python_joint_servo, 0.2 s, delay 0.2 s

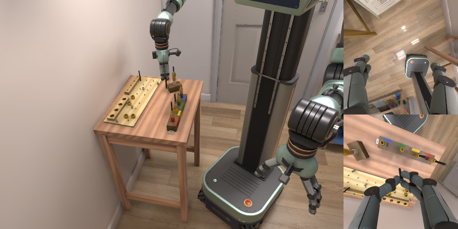R joints -35 51 123 42 -76 -26, 272 -366 204, 3 4 -100, 63 77 5, 0, tips 0 -8 146, 12 9 147, -12 6 146. L joints 22 15 86 15 -108 89, 524 334 269, 0 0 -100, 0 -100 0, 126, tips 0 75 145, 12 -74 147, -12 -74 147. Torso joints 938. Base. Camera 972 410 850, -52 -56 -65, -69 72 -6
right.servo_j([-0.609, 0.889, 2.144, 0.726, -1.326, -0.447])
right.gripper.move(0.000)
right.move_thumb(0.000, -0.008, 0.146)
right.move_index(0.012, 0.009, 0.147)
right.move_middle(-0.012, 0.006, 0.146)
left.servo_j([0.386, 0.265, 1.505, 0.259, -1.894, 1.553])
left.gripper.move(0.126)
left.move_thumb(0.000, 0.075, 0.145)
left.move_index(0.012, -0.074, 0.147)
left.move_middle(-0.012, -0.074, 0.147)
torso.move(0.938)
base.move(0.000, 0.000, 0.000)

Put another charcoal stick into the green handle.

right.servo_j([-0.670, 0.718, 2.245, 0.575, -1.410, -0.597])
right.gripper.move(0.001)
right.move_thumb(0.000, -0.005, 0.145)
right.move_index(0.012, 0.006, 0.146)
right.move_middle(-0.012, 0.007, 0.147)
left.servo_j([0.387, 0.264, 1.502, 0.259, -1.893, 1.552])
